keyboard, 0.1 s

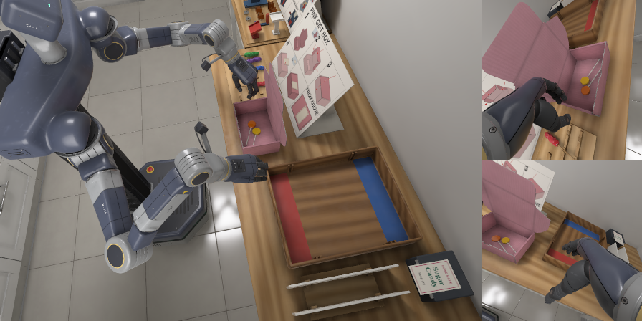R -36 745 364, -5 97 26, 98 0 18, 96, tips 15 -12 123, 21 106 124, 4 106 125, -13 107 122, -28 104 102. L -29 827 731, 2 100 6, -81 -2 58, 29, tips 15 -24 124, 24 -69 125, 7 -69 126, -10 -40 66, -21 -39 60. Base. Camera 1798, -5 88 47, 100 5 0

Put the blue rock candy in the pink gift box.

L> a5 w23 e3 x1
